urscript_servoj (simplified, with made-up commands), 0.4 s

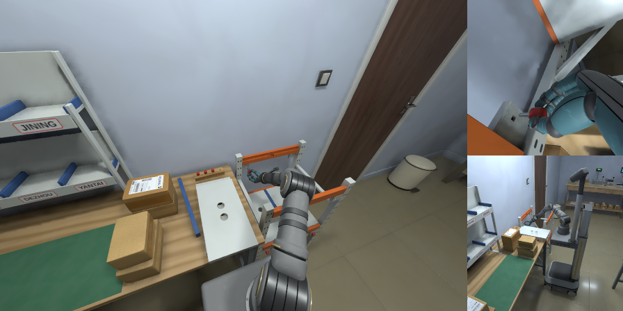R joints 41 65 12 75 77 38 64, 642 -194 18, 95 31 4, -1 17 -99, 12, tips 13 28 105, 18 53 106, 4 52 105. Torso joints 527. Base. Camera 21 130 711, 73 -25 -63, -33 -94 0
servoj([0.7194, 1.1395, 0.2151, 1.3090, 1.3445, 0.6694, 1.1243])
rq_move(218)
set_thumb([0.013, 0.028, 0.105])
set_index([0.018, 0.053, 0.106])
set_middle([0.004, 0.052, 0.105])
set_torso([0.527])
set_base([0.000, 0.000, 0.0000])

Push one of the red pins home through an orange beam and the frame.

servoj([0.7060, 1.1566, 0.1994, 1.2596, 1.3067, 0.7078, 1.1546])
rq_move(255)
set_thumb([0.014, 0.037, 0.102])
set_index([0.018, 0.047, 0.104])
set_middle([0.004, 0.049, 0.104])
set_base([0.000, 0.000, 0.0001])
